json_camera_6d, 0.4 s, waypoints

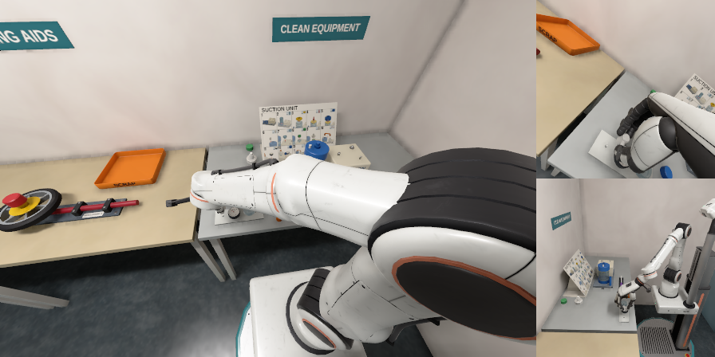R -185 105 709, -1 67 74, -16 -73 66, 21, tips 22 44 176, 33 83 178, 9 90 178, -14 57 86, -30 57 77. Base. Camera 691, 0 -68 -74
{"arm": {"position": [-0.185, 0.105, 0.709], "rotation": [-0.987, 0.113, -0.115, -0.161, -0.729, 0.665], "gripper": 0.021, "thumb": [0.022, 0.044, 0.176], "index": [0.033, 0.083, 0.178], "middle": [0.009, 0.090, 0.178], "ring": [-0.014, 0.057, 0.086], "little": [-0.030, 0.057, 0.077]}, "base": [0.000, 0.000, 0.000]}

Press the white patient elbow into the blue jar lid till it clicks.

{"arm": {"position": [-0.121, 0.030, 0.687], "rotation": [-0.986, 0.126, -0.113, -0.169, -0.727, 0.665], "gripper": 0.005, "thumb": [0.022, 0.055, 0.174], "index": [0.033, 0.079, 0.177], "middle": [0.009, 0.083, 0.176], "ring": [-0.015, 0.059, 0.080], "little": [-0.030, 0.058, 0.073]}, "base": [0.000, 0.000, 0.000]}
